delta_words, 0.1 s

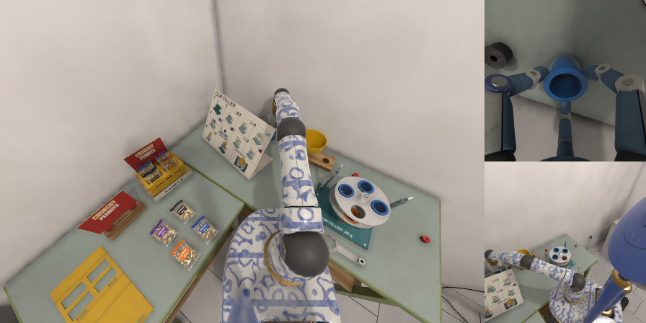R 186 710 706, 0 100 5, -80 -3 60, 52, tips 0 -33 146, 30 17 146, -30 17 146. Base. Camera 756, 0 82 57, 100 0 0

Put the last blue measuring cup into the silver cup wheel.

R right 0 close 15t500507498i491495497m509495497 B500500500
